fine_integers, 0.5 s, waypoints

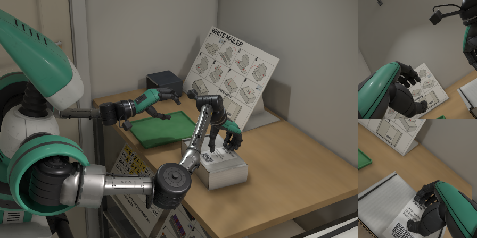R 665 -3 906, -11 10 -99, 97 24 -8, 46, tips 15 16 124, 21 77 126, 4 77 125, -13 78 122, -27 80 109. L 575 180 971, 85 -2 -53, -53 2 -85, 45, tips 14 -17 124, 21 -77 125, 4 -77 125, -13 -77 121, -27 -80 109. Base. Camera -95 -1323 1834, 37 80 -48, 91 -41 2
66536,-322,90626,-18585,-23539,-144,4615,1474,1611,12444,2119,7706,12552,377,7748,12514,-1265,7770,12178,-2701,8010,10899,57522,18048,97135,-15857,16349,-8955,4530,1442,-1653,12431,2095,-7668,12503,424,-7699,12537,-1287,-7735,12125,-2720,-7967,10933,0,0,0

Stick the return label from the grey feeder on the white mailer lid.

64986,106,90349,-19163,-22966,-234,4583,1478,1688,12452,2121,7686,12550,384,7779,12516,-1266,7752,12175,-2705,7993,10901,57550,18058,97098,-15902,16372,-8978,4519,1453,-1660,12433,2092,-7672,12500,427,-7702,12534,-1278,-7710,12121,-2722,-8014,10924,8,0,-1
